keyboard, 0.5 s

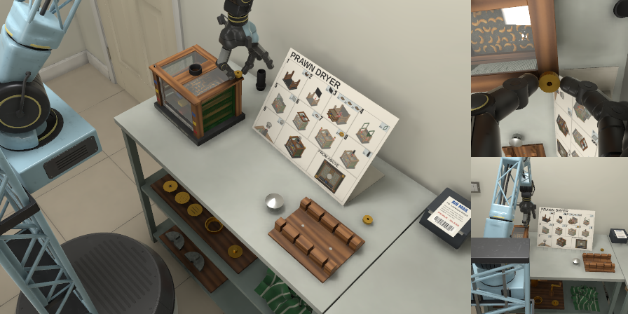R 7 860 1153, 1 100 0, 85 0 53, 26, tips 0 -26 176, 30 102 173, 0 23 178, -30 104 172. Camera 1066, 0 74 67, 100 0 0

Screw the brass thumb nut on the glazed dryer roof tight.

> a1 s1 q53 z2 thumb 0 -1 0 index 0 12 -8 middle 0 1 0 ring 0 11 -8
